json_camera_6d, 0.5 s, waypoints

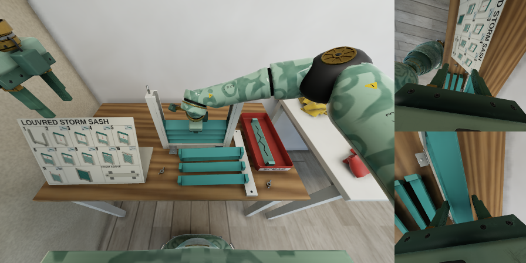R -6 -31 590, 0 27 96, 0 -96 27, 53. L -336 -65 313, 0 64 77, 0 -77 64, 53. Base. Head 0 50. Camera 1320, 0 -64 -77
{"right": {"position": [-0.006, -0.031, 0.590], "rotation": [-1.000, -0.002, -0.004, 0.001, -0.963, 0.269], "gripper": 0.053}, "left": {"position": [-0.336, -0.065, 0.313], "rotation": [-1.000, 0.002, 0.000, -0.002, -0.766, 0.643], "gripper": 0.053}, "base": [0.000, 0.000, 0.000], "head": [-0.002, 0.873]}

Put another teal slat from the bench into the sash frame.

{"right": {"position": [0.012, 0.009, 0.535], "rotation": [-1.000, 0.016, 0.016, -0.012, -0.964, 0.265], "gripper": 0.053}, "left": {"position": [-0.336, -0.065, 0.313], "rotation": [-1.000, 0.002, 0.000, -0.002, -0.766, 0.643], "gripper": 0.053}, "base": [0.000, 0.000, 0.000], "head": [0.001, 0.872]}
